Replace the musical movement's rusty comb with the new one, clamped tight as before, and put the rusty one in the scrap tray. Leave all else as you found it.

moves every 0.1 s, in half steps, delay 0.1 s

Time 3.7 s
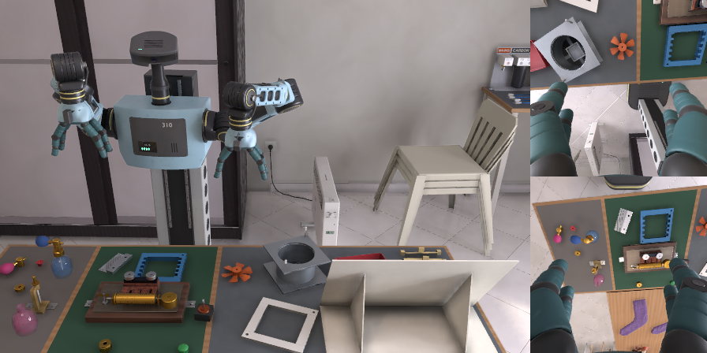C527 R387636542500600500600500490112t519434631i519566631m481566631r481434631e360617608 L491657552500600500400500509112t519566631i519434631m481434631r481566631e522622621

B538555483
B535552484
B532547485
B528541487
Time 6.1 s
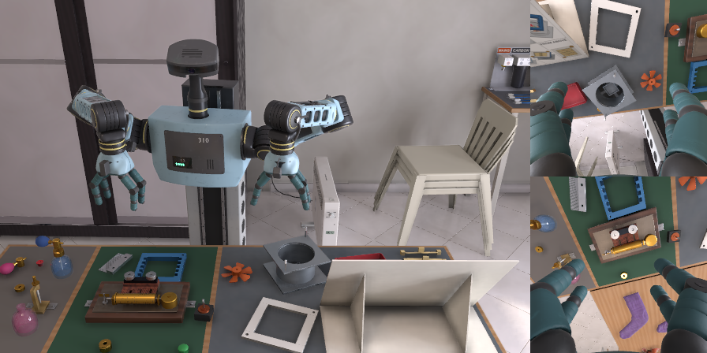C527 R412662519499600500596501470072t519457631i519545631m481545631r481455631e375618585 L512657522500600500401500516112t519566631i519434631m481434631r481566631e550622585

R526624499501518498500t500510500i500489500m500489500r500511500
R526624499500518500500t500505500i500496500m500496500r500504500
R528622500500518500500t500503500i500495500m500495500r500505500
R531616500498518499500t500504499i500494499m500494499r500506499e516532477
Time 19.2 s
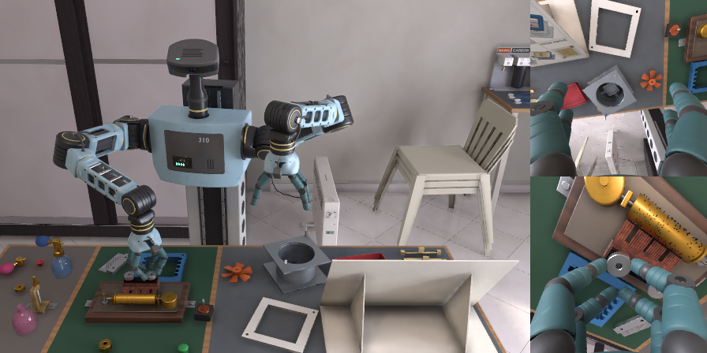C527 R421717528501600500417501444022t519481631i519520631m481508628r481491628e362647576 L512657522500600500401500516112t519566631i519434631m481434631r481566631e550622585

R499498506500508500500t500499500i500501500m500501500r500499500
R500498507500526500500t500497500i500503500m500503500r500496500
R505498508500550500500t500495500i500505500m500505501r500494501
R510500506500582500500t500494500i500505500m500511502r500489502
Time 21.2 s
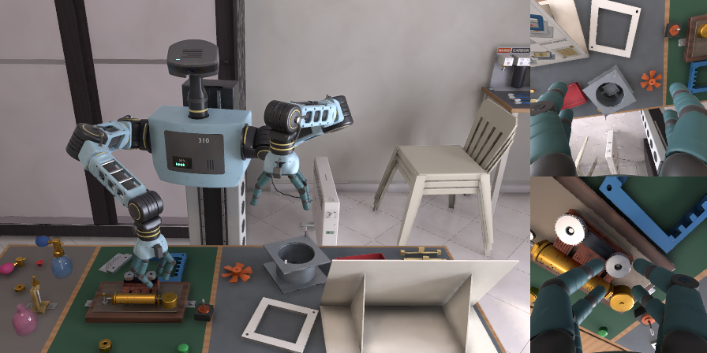C527 R425717520500600500587500549032t519476631i519524631m481524631r481476631e375640574 L512657522500600500401500516112t519566631i519434631m481434631r481566631e550622585

R479498497500636500500
R477500503500636500500
R478498505500628500500
R484500507500590500500
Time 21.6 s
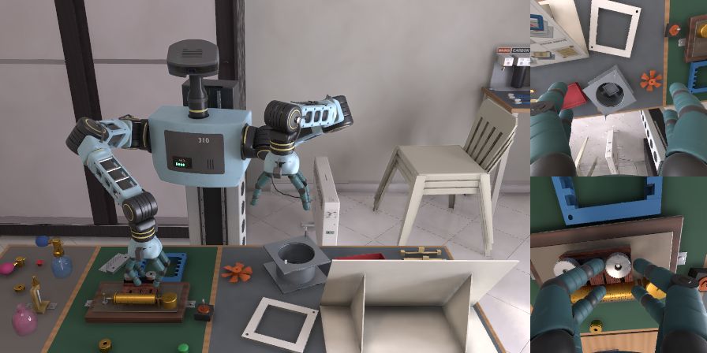C527 R422718520500600500596500471032t519476631i519524631m481524631r481476631e375636575 L512657522500600500401500516112t519566631i519434631m481434631r481566631e550622585

R491498504500548500500
hold
hold
hold
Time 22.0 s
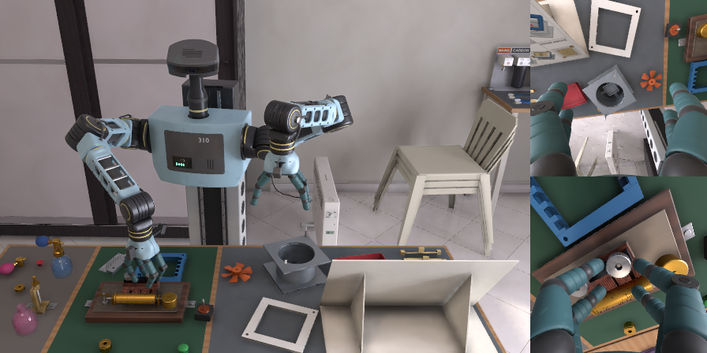C527 R421717520500600500587500451032t519476631i519524631m481524631r481476631e375635575 L512657522500600500401500516112t519566631i519434631m481434631r481566631e550622585

Rt500505500i500494500m500495500r500504500
hold
Ri500494500r500504500
Rt500501500i500499499m500496500r500504500
Rt500505499i500490497m500492498r500508498
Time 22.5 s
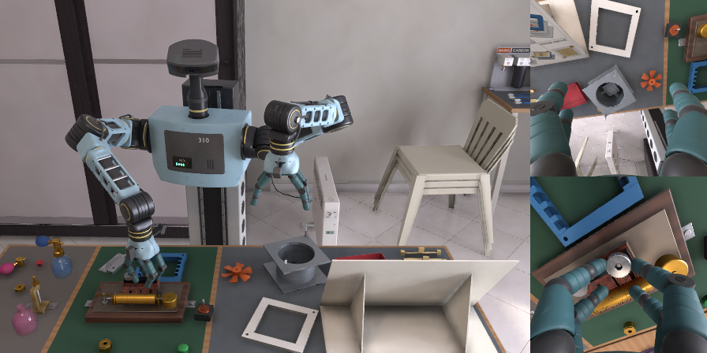C527 R421717520500600500588500452024t519480631i519520632m481520631r481480631e375635575 L512657522500600500401500516112t519566631i519434631m481434631r481566631e550622585

Rt500511496i500481493m500484494r500516494
R501498503500492500500t500516493i500475489m500479490r500521490
R506498501500452500500m500484492r500516492
R512498500500408500500t500516494i500474489m500490495r500510495
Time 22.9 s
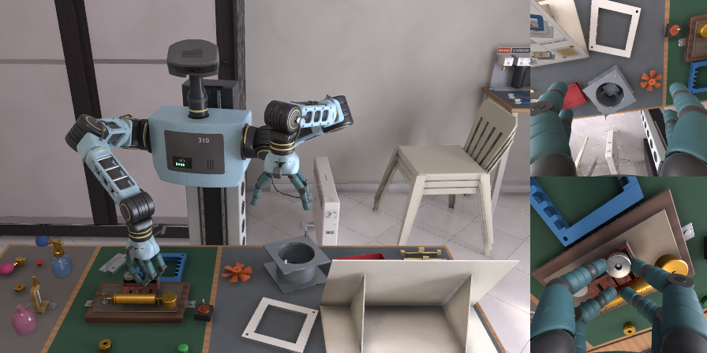C527 R421718520500600500591501458021t519482630i519519631m481506626r481494626e375636575 L512657522500600500401500516112t519566631i519434631m481434631r481566631e550622585

R518498501500374500500m500491496r500509496
R520498505500362500500
R520498510498358499500
R518498513498358499500
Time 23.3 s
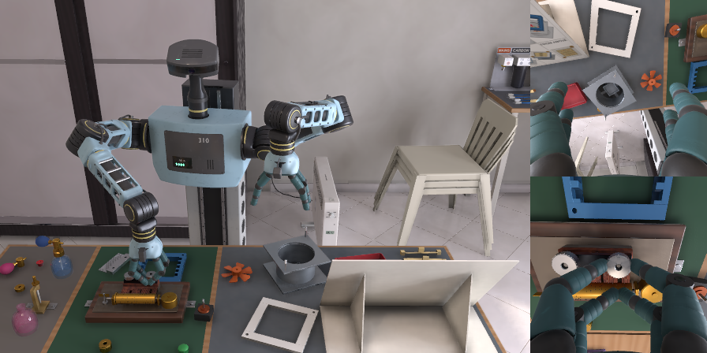C527 R425718519499600500594500534020t519481630i519518631m481506626r481494626e375640574 L512657522500600500401500516112t519566631i519434631m481434631r481566631e550622585

R516498517500358500500t499515495i500477490m500492497r500508497
R514498520500358500500t499514495m500493497r500507497
R509498524500358500500i500478491m500494497r500506497e491508499
R506498525498358499500t500513496i500480492m500495498r500505498
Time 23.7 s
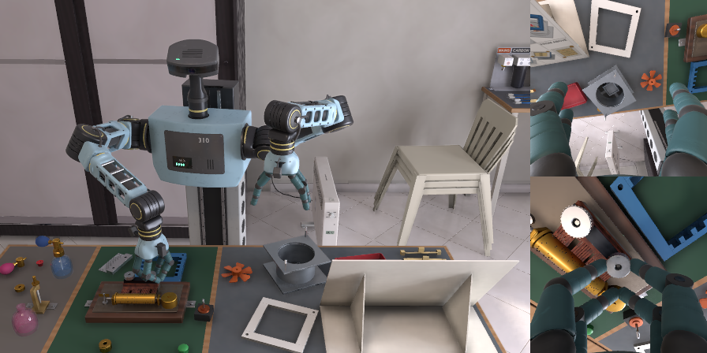C527 R427717522500600500547500588021t518481630i519518631m481506627r481494627e374642573 L512657522500600500401500516112t519566631i519434631m481434631r481566631e550622585

R501498526500356500500t500512496i500481492m500496498r500504498
R496498526500358500500i500482494m500497499r500503499
R490498524500358500500t500511497i500483494m500498499r500502499
R487498522500358500500i500484494
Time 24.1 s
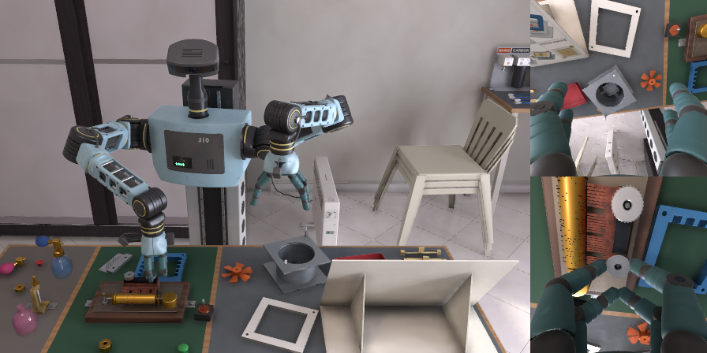C527 R427717526500600500455500589021t518481631i519518631m481506627r481493627e370643574 L512657522500600500401500516112t519566631i519434631m481434631r481566631e550622585

R483498520500358500500t500510497i500485494m500499499r500501499
R479498515500358500500i500486495m500500499r500501500
R478496510500358500500t500509497i500487495m500501500r500499500e478508505
R477494507500358500500i500487496r500499501
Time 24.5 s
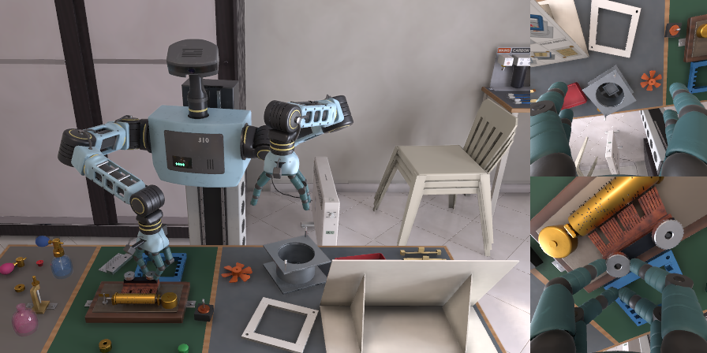C527 R425717528500600500406500535021t519481631i519518631m481507627r481493627e365646575 L512657522500600500401500516112t519566631i519434631m481434631r481566631e550622585

R476492502500358500500i500486495m500499500
R478492498500366500500t500510496i499484494m500498499r500502499
R484492500500404500500t500510497
R490492501498450499500m500499500r500502499
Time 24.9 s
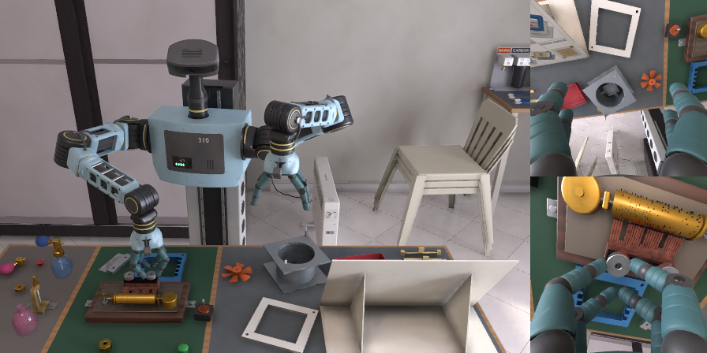C527 R421717528500600501410500456022t519481631i519519631m481507627r481492627e362647576 L512657522500600500401500516112t519566631i519434631m481434631r481566631e550622585

hold
R498494503498496499500
Rt500509497i499486495m500500501r500500501
Rt500508498i499487496m500501501r500499501
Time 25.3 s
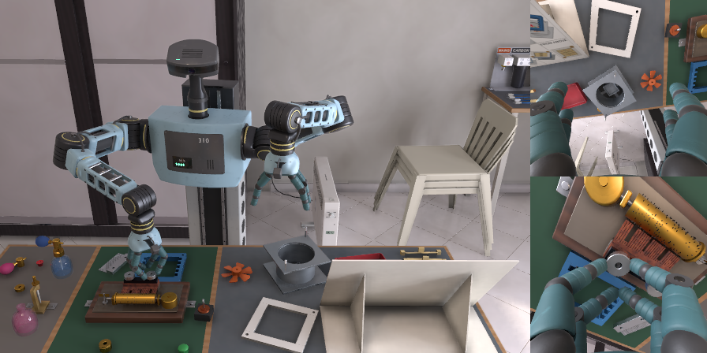C527 R420717528500600500417500444022t519481631i519519632m481508628r481492628e362648576 L512657522500600500401500516112t519566631i519434631m481434631r481566631e550622585

Rt500506498i500491497
R500494504500504500500t500502499i500497499m500500499r500500499
R500494504500508500500t500499500i500501500m500501499
R501494505500526500500t500497500i500503500m500503500r500497500
R506496506498548499500t500495500i500504500m500505501r500495501
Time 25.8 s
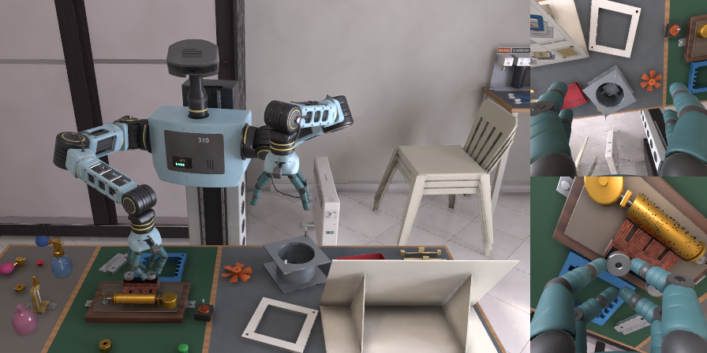C527 R421717528500600501416500446025t519480631i519521632m481508627r481492627e362647576 L512657522500600500401500516112t519566631i519434631m481434631r481566631e550622585

R512500507498582499500t499494499i500504499m500511502r500489502
R516502505500610500500t499498500m500512503r500488503e515488498
R520502502500626500500i500501499m500511502r500490502e521486496
R519502500500632500500m500507502r500493502e527486493
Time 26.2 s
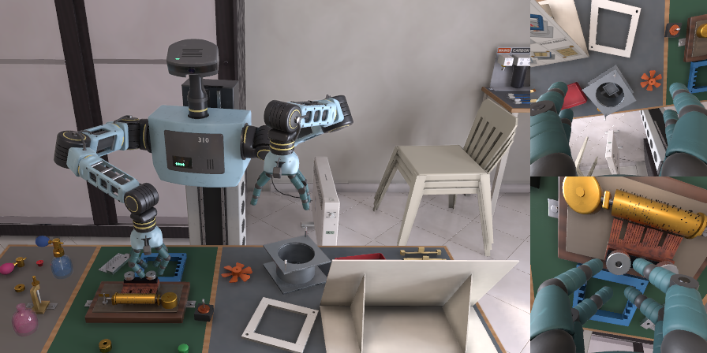C527 R423717529500600500400500492033t518475631i519525631m481518630r481482630e364646575 L512657522500600500401500516112t519566631i519434631m481434631r481566631e550622585

R519502495500634500500
R517502491500636500500m500502501
R516502489500636500500
R511500486500636500500m500501500r500499500
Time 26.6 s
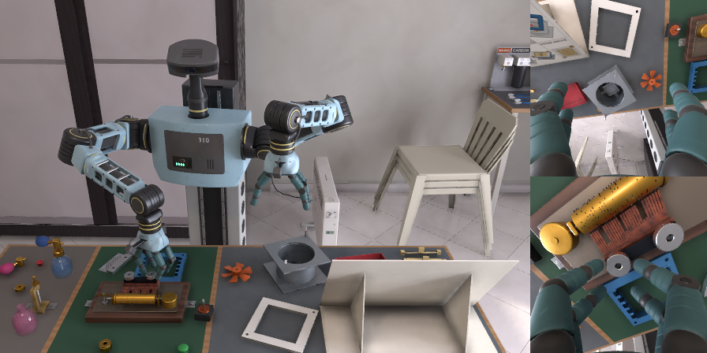C527 R426717527500600500425500566032t518476631i519524631m481523631r481477631e369644574 L512657522500600500401500516112t519566631i519434631m481434631r481566631e550622585

R508500484500634500500
R504498481498634499500
R500498481498636499500e525488497
R497498482500636500500
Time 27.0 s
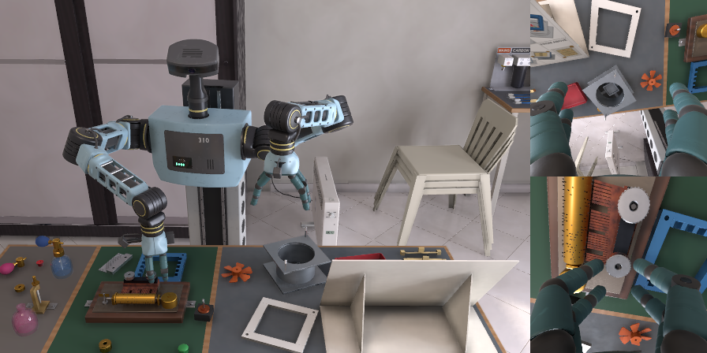C527 R428717524500600500495500600032t518476631i519524631m481524631r481476631e372643574 L512657522500600500401500516112t519566631i519434631m481434631r481566631e550622585

R491498483500636500500
R487498483500634500500
R484500488500634500500
R480500490500634500500
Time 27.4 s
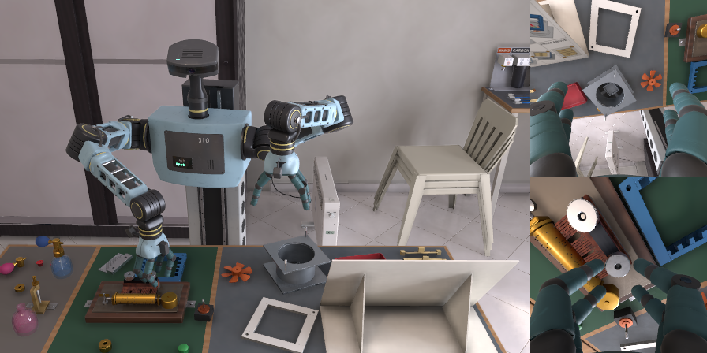C527 R427717521500600500569500572032t518476631i519524631m481524631r481476631e375641574 L512657522500600500401500516112t519566631i519434631m481434631r481566631e550622585

R478498494500634500500
R476498497500636500500
R477498503500636500500
R478498505500628500500e503476507
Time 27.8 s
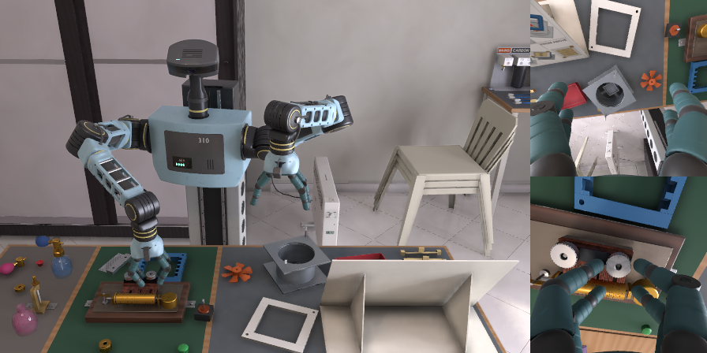C527 R423717519500600500600500500032t518476631i519524631m481524631r481476631e375638574 L512657522500600500401500516112t519566631i519434631m481434631r481566631e550622585

R485498505500590500500
hold
hold
R498500503500502500500
